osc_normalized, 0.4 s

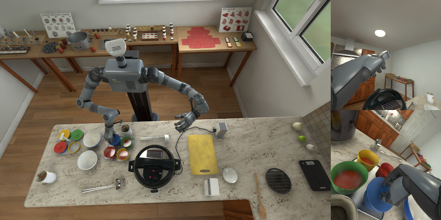R 490 -94 91, 2 1 -100, 98 -19 2, 17, tips 16 28 123, 25 61 125, 6 62 125, -13 55 121. L 506 400 441, 31 -86 -41, -75 5 -66, 0, tips 67 -95 80, 27 -81 105, 6 -85 111, -16 -79 106. Base. Camera 899 373 1272, -51 -4 -86, -4 100 -1

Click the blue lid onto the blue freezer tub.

[0.000, 0.000, 0.000, 0.000, 0.000, 0.000, 0.54, -0.013, -0.096, 0.015, 0.007, 0.065, 0.010, 0.000, 0.044, 0.003, 0.003, 0.017, 0.000, 0.000, 0.000, 0.000, 0.000, 0.000, 0.000, 1.00, 0.000, 0.000, 0.000, 0.000, 0.000, 0.000, 0.000, 0.000, 0.000, 0.000, 0.000, 0.000, 0.000, 0.000, 0.000]
